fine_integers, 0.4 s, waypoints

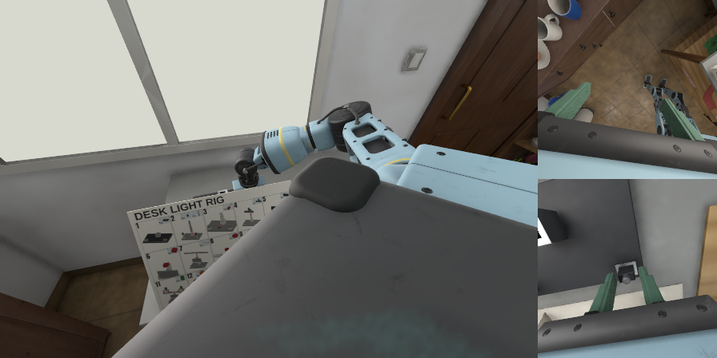R 443 -375 861, 1 -1 -100, -55 -84 0, 36. L 347 478 1215, 0 0 -100, 0 -100 0, 110. Base. Head -49 43. Camera 78 -62 1440, 48 -55 -68, -75 -66 0
44310,-37487,86098,30089,-8969,180,3593,34747,47849,121493,-31396,-27,-13,11000,0,0,0,-8505,7514

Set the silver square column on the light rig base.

40474,-42330,91210,30049,-9103,243,3593,34701,47850,121505,-31398,-25,-19,11000,-2,1,-1,-8494,7512
